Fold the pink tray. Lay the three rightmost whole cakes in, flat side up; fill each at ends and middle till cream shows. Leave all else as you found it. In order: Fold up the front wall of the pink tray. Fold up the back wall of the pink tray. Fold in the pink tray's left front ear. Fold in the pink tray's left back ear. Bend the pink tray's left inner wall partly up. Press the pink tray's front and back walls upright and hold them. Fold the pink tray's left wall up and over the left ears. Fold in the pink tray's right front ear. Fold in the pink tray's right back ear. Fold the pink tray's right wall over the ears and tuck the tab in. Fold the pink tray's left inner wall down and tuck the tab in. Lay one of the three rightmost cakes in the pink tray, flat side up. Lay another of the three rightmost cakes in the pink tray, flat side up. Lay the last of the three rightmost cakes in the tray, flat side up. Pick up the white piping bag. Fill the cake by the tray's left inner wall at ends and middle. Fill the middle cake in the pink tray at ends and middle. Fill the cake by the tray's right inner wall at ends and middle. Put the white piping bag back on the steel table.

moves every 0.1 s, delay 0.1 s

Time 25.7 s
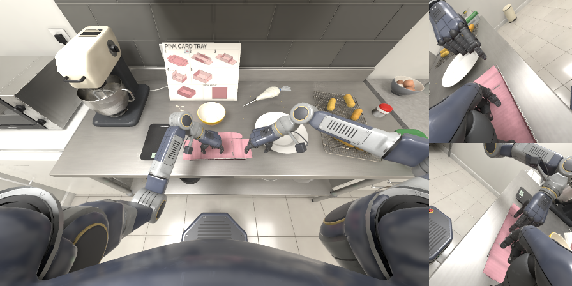C558 R548637326503600500400503497048t515504625i515590626m506544574r490540566l478539560e623564276 L501651332499600500400499498045t515494624i515411626m506457574r490460566l479461560e449625268 E500558

L499503492
L499501493
L502500490
L506499487
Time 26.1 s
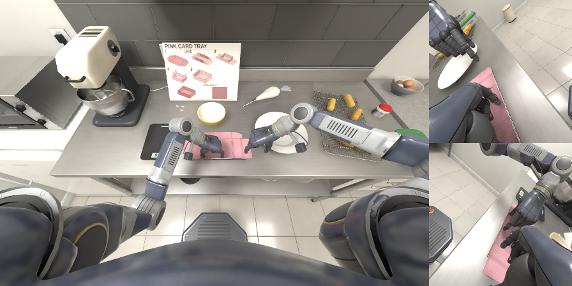C558 R548637326503600500400503497048t515504625i515590626m506544574r490540566l478539560e623564276 L501653328499600500400499498048t515496624i515410626m506457574r490460566l478461560e449626265 E500558

L508500486
L508500486
L508500486
L508499486
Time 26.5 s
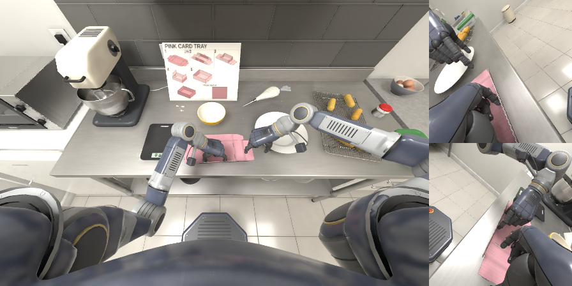C558 R548637326503600500400503497048t515504625i515590626m506544574r490540566l478539560e623564276 L504653323499600500400499498048t515496624i515410626m506457574r490460566l478461560e449627261 E500558

L508499486
L508500486
L507500489
L504500492
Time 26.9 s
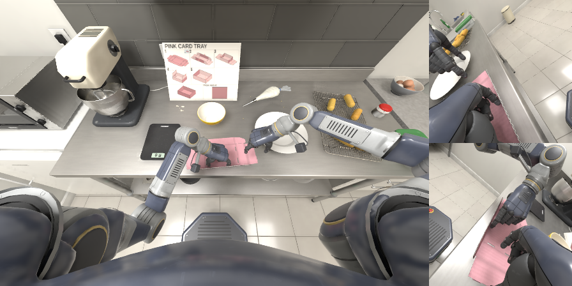C558 R548637326503600500400503497048t515504625i515590626m506544574r490540566l478539560e623564276 L508653317499600500400499498048t515496624i515410626m506457574r490460566l478461560e449628257 E500558

hold
L500499498
hold
hold
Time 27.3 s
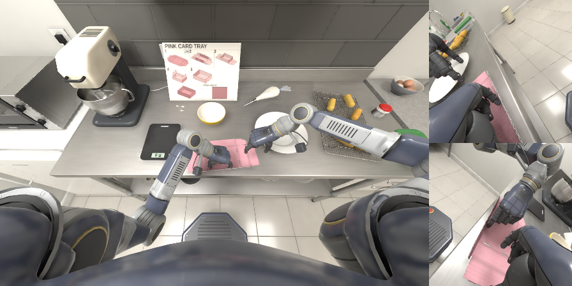C558 R548637326503600500400503497048t515504625i515590626m506544574r490540566l478539560e623564276 L510653315499600500400499498048t515496624i515410626m506457574r490460566l478461560e449628256 E500558

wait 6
Rt500497500i501505499m500501503
Rt500485498i502517495m499508519r499500508l500500502
Rt498473492i504526490m498538538r497516536l500503524
Rt499468485i505531485m498568534r496557547l496532544
Rt501475484m499577512r496580530l491574530
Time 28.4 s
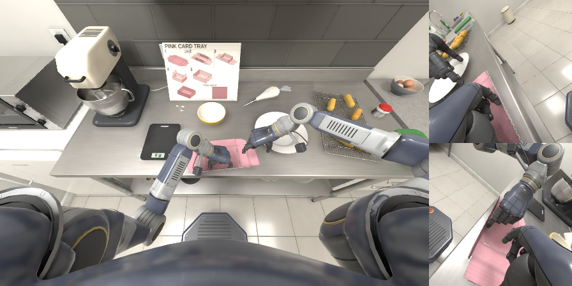C558 R548637326503600500400503497075t515489623i517606621m505553596r490541580l479538566e623564276 L510653315499600500400499498048t515496624i515410626m506457574r490460566l478461560e449628256 E500558

Rt500486488i503514491r499573501l491581498
Rt501495494r502539489l494549483
Rr502515492l500515488
Rl500506493 Li500501498
